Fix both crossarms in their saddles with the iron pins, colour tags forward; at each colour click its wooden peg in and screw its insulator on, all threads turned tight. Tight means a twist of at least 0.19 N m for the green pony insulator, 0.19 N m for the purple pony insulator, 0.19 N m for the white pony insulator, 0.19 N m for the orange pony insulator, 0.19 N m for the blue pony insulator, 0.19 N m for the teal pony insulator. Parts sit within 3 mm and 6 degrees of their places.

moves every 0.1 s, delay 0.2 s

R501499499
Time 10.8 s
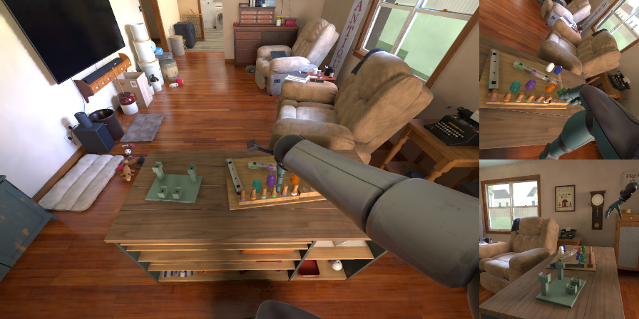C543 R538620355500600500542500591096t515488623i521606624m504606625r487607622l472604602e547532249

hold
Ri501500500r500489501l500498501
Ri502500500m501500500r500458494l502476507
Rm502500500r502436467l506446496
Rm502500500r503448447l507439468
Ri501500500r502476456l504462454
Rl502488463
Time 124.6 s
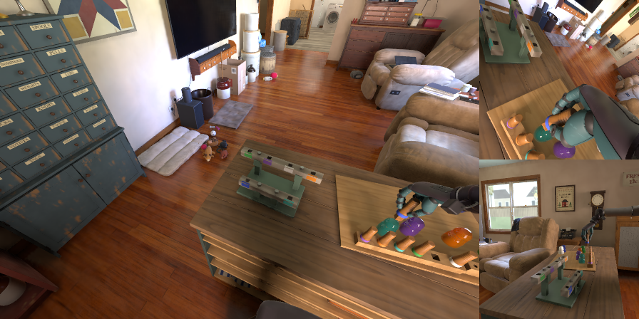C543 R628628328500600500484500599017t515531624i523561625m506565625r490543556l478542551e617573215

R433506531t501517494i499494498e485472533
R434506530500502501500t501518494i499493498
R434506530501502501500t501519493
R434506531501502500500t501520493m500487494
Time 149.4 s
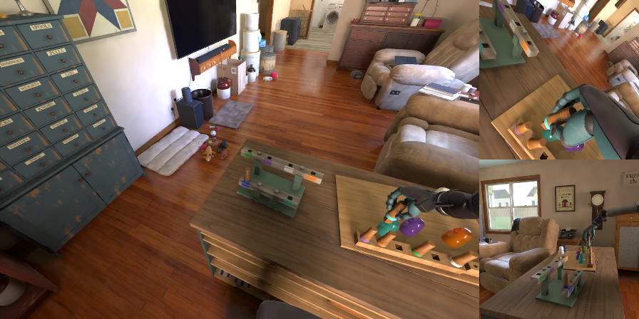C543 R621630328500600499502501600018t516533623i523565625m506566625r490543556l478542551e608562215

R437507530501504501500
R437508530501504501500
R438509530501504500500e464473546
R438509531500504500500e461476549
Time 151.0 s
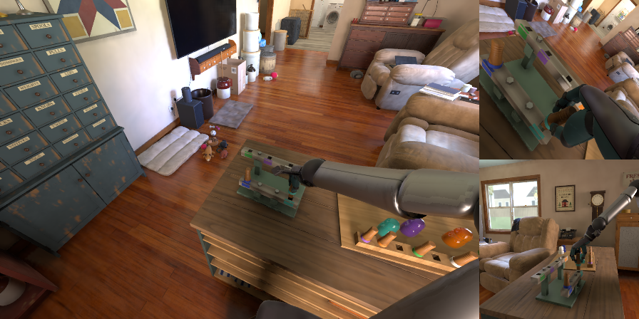C543 R554645363500600499517501599018t516533623i523565625m506566625r490543556l478542551e572540268

hold
hold
R501499498
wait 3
R502504498502500501500
R502508497503500502500
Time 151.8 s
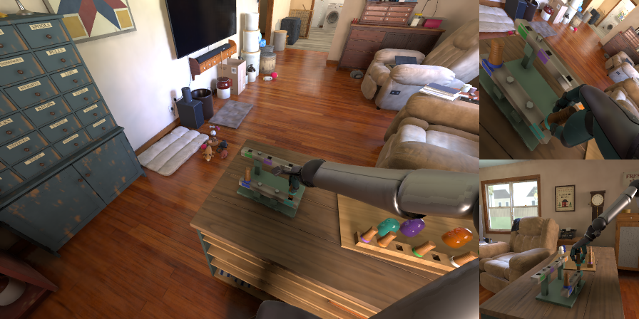C543 R554646363500600499517501599018t516533623i523565625m506566625r490543556l478542551e572540268

R502510496e499501503
R501509497
R501508498501500501500
R501508499
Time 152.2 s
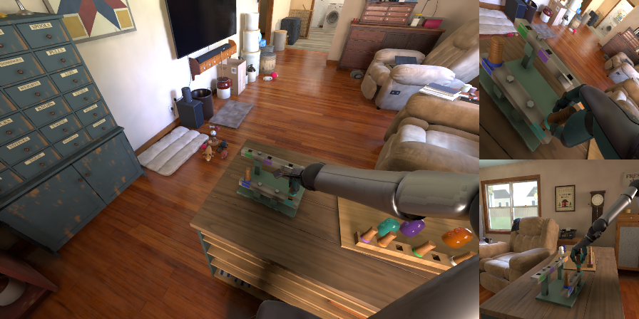C543 R554648362498600501517499599018t516533623i523565625m506566625r490543556l478542551e571540268

R500507499
R500507499i498486495m500483492
hold
hold
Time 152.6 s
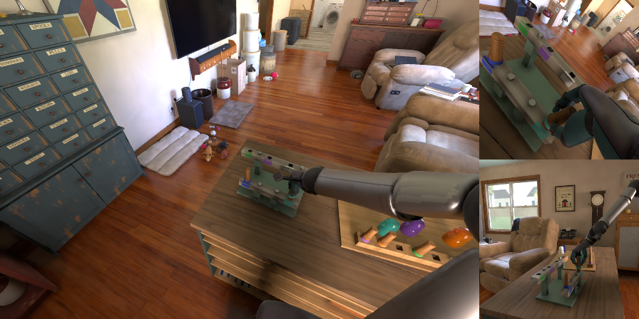C543 R554651362497600502516498599018t516533623i523565625m506566625r490543556l478542551e571540270

hold
hold
Rt501515495i499493498m499491497
Rt501500500i500500501m500499500
Rt500498500i500502500m500502500
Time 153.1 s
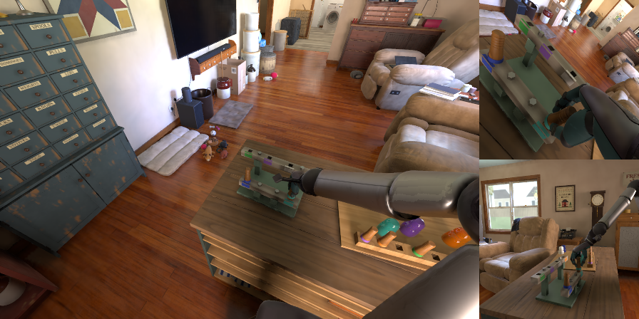C543 R554652362497600502516498599018t516532623i524564625m507566625r490543556l478542551e571540271

Rt500496500i500504500m501504500
Rt500490500i500510500m500510500r500499502l500499501
Rt499488501i500510500m500510500r500497503l501498505
Rt500492501i500505500m500504500r500498506l500499503
